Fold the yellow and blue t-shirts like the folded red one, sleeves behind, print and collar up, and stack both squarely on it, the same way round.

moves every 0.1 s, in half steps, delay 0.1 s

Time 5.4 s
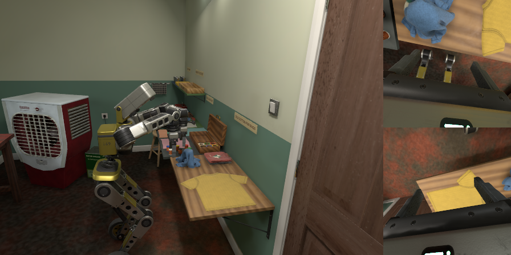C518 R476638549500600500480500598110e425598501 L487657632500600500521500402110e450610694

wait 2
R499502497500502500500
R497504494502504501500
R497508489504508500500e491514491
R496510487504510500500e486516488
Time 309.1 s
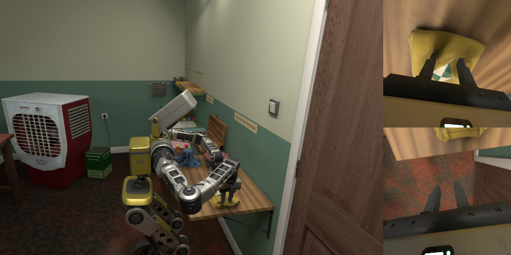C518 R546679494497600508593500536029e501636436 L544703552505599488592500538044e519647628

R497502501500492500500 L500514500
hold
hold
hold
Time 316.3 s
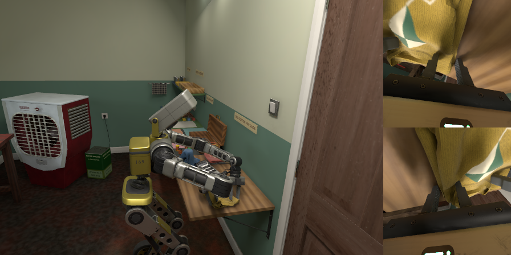C518 R536705527532591474587482547035e536643472 L566706537497591459593518533037e520653613

R504512497
R504512497 L501504498
L499506497
L499506497
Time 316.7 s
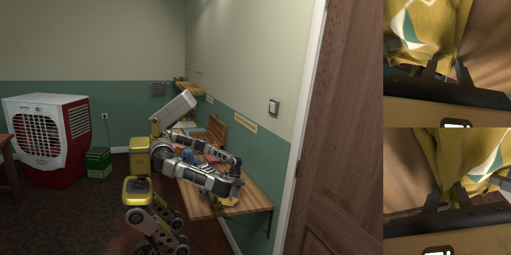C518 R537706527533591475586482547035e536643472 L566706537497591459593518533037e520653613

R502510496500500500496 L499506497499500502494
R504510497 L497506496
R504510497500500500494 L497506496498502504491
R504510497500500500491 L497506496498502504490
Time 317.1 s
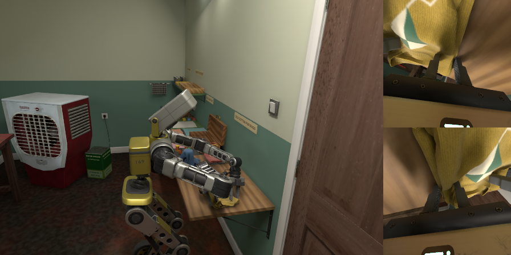C518 R537706527535591476586480547027e536643471 L566706536496591458593519533023e520653612

R504512497500500500490 L499506497500502504497
R501512498500498500496 L497508496500502504500
R499512497500498500495 L499508497498502504492
R502512496500498500500 L497508496
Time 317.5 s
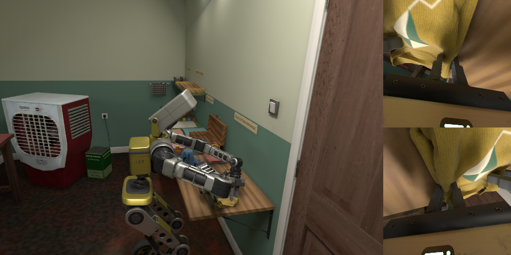C518 R538706527538590477585477548018e536643471 L565706536492590457592523531014e519653611

R504512497500500500491 L498508499499500502496
R502512496500500500500 L498508499500502504500
R501514498500498500494 L498510499500502504494
R503512499500498500494 L498508499500502504494
